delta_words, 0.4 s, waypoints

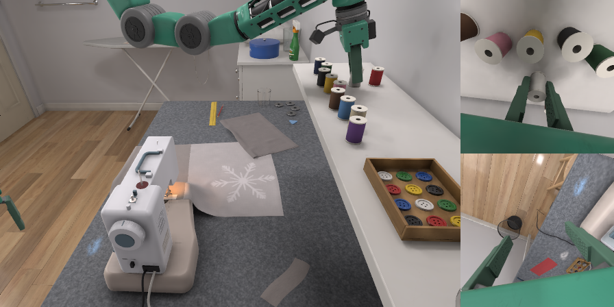R -569 516 462, 0 100 0, 81 0 58, 104. L 299 253 691, 26 97 -5, 20 0 98, 27. Base. Camera 738, -2 55 83, 100 3 0

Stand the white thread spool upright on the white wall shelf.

L down 9 close 27 B500500500
